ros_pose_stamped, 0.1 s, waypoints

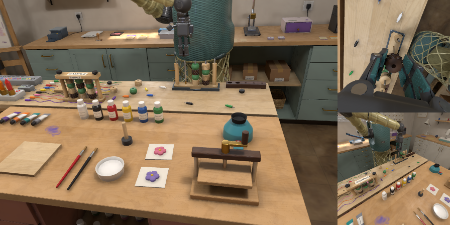R 536 123 1055, 0 -1 -100, -97 -26 0, 39. Base. Camera 1735 662 1467, -75 -42 -51, -44 89 -7
pose: {position: {x: 0.5363, y: 0.1226, z: 1.0550}, orientation: {x: 0.794, y: -0.608, z: 0.003, w: 0.001}}
gripper: {position: 0.0385}
base: {forward: 0.0000, left: 0.0000, turn_left: 0.000}

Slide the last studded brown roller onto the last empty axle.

pose: {position: {x: 0.5356, y: 0.1218, z: 1.0458}, orientation: {x: 0.793, y: -0.609, z: 0.003, w: 0.002}}
gripper: {position: 0.0293}
base: {forward: 0.0000, left: 0.0000, turn_left: -0.001}
